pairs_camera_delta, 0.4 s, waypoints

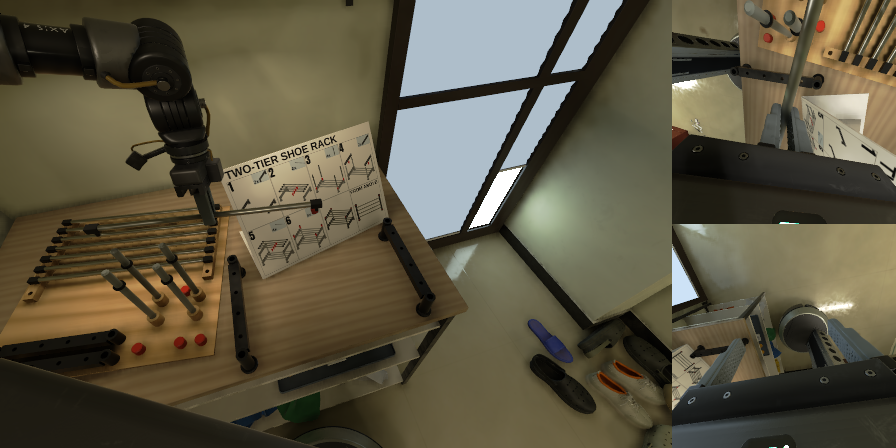R 482 86 337, 0 65 76, 34 71 -61, 110. L -252 -15 596, 4 84 54, -16 -53 84, 10. Head 13 49. Camera 705, 0 -65 -76

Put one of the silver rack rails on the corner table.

R: position x=+0 y=+0 z=+0 rotation rx=+0.0 ry=+0.0 rz=+0.0 | L: position x=+124 y=+15 z=-12 rotation rx=-0.3 ry=-1.7 rz=-2.7 grip=-10
